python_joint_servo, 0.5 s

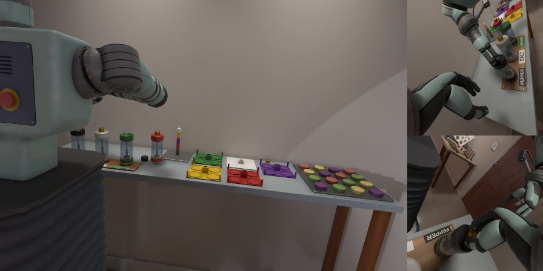R joints 75 19 -65 85 118 -78 -19, 378 117 1006, 0 -1 -100, -42 91 -1, 15, tips 12 25 104, 20 52 105, 5 52 105. L joints 101 100 -113 136 86 -34 30, 369 261 1047, 0 0 -100, -77 64 0, 33, tips 13 -17 104, 20 -62 105, 6 -62 105. Torso joints 319. Base. Camera -521 -509 1244, 97 9 -24, 11 -99 8
right.servo_j([1.316, 0.330, -1.135, 1.487, 2.061, -1.363, -0.333])
right.gripper.move(0.015)
right.move_thumb(0.012, 0.025, 0.104)
right.move_index(0.020, 0.052, 0.105)
right.move_middle(0.005, 0.052, 0.105)
left.servo_j([1.770, 1.752, -1.980, 2.372, 1.498, -0.596, 0.519])
left.gripper.move(0.033)
left.move_thumb(0.013, -0.017, 0.104)
left.move_index(0.020, -0.062, 0.105)
left.move_middle(0.006, -0.062, 0.105)
torso.move(0.319)
base.move(0.000, 0.000, 0.000)

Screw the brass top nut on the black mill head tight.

right.servo_j([1.346, 0.412, -1.272, 1.861, 1.275, -1.312, 1.129])
right.gripper.move(0.000)
right.move_thumb(0.015, 0.038, 0.100)
right.move_index(0.019, 0.046, 0.103)
right.move_middle(0.005, 0.047, 0.103)
left.servo_j([1.768, 1.750, -1.981, 2.369, 1.497, -0.594, 0.517])
left.gripper.move(0.032)
left.move_thumb(0.013, -0.016, 0.105)
left.move_middle(0.006, -0.063, 0.105)
